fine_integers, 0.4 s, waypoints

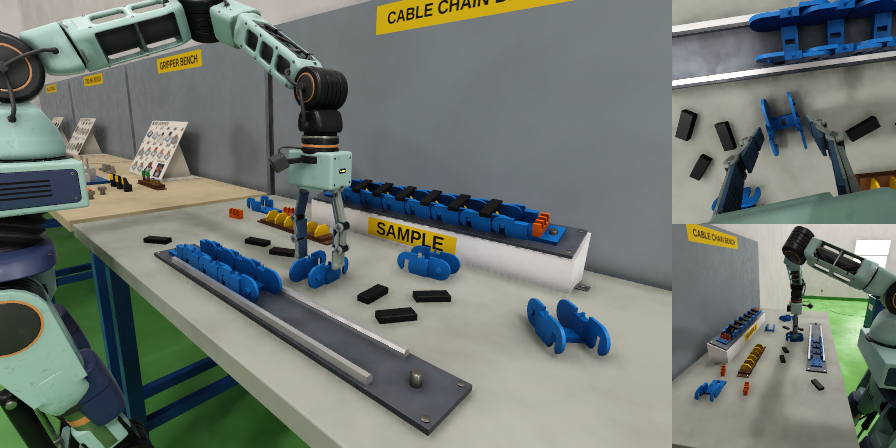R 383 -390 52, 0 0 -100, -14 99 0, 74. Base. Camera -60 -866 282, 69 68 -26, 70 -71 2
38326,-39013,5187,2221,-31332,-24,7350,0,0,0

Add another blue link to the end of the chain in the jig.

38372,-39063,3391,2455,-31349,18,6587,-36,-3,1
